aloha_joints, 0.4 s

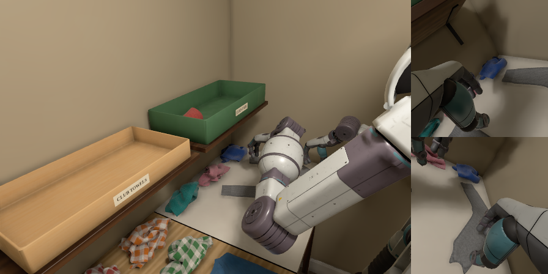R joints -21 14 11 136 3 -75 23, 370 -346 854, 3 -1 -100, 94 -35 3, 49, tips 21 23 153, 30 93 155, 6 93 154. L joints 44 16 -69 110 1 -80 59, 559 -172 911, 18 -6 -98, -94 27 -19, 50, tips 21 -23 153, 30 -93 155, 6 -94 154. Torso joints 570. Base. Camera 81 824 1518, 57 -71 -41, -79 -61 -5
[0.761, 0.275, -1.211, 1.913, 0.010, -1.400, 1.030, 0.42, 0.021, -0.023, 0.153, 0.030, -0.093, 0.155, 0.006, -0.094, 0.154, -0.362, 0.245, 0.188, 2.380, 0.060, -1.301, 0.403, 0.41, 0.021, 0.023, 0.153, 0.030, 0.093, 0.155, 0.006, 0.093, 0.154, 0.570, 0.000, 0.000, 0.000]

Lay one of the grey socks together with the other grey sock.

[0.785, 0.080, -1.212, 1.629, -0.062, -1.396, 1.105, 0.42, 0.022, -0.023, 0.153, 0.031, -0.093, 0.154, 0.006, -0.093, 0.154, -0.389, 0.237, 0.197, 2.377, 0.049, -1.273, 0.421, 0.41, 0.021, 0.024, 0.153, 0.030, 0.093, 0.155, 0.006, 0.093, 0.154, 0.569, 0.000, 0.000, 0.000]
